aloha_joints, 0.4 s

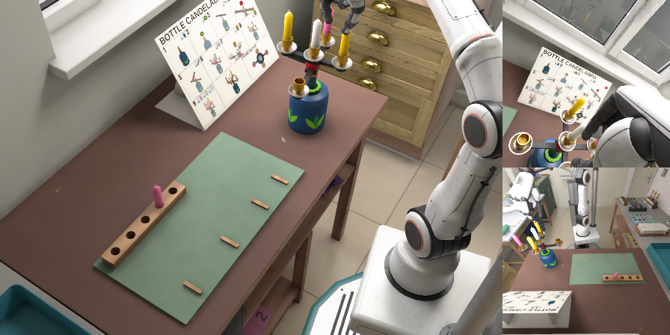R joints 50 -11 84 -10 86 -47, 416 -311 1167, 2 1 -100, 88 -48 2, 17, tips 21 39 176, 22 95 178, 9 60 102, -14 57 93, -31 56 83. Torso joints 321. Camera 188 834 1934, 24 -62 -75, -93 -37 1
[0.878, -0.199, 1.466, -0.180, 1.499, -0.813, 0.12, 0.021, 0.039, 0.176, 0.022, 0.095, 0.178, 0.009, 0.060, 0.102, -0.014, 0.057, 0.093, -0.031, 0.056, 0.083, 0.321]

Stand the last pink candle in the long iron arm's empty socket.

[0.633, -0.250, 1.581, -0.240, 1.384, -0.609, 0.13, 0.021, 0.039, 0.176, 0.022, 0.094, 0.178, 0.009, 0.061, 0.105, -0.014, 0.057, 0.094, -0.030, 0.056, 0.084, 0.321]
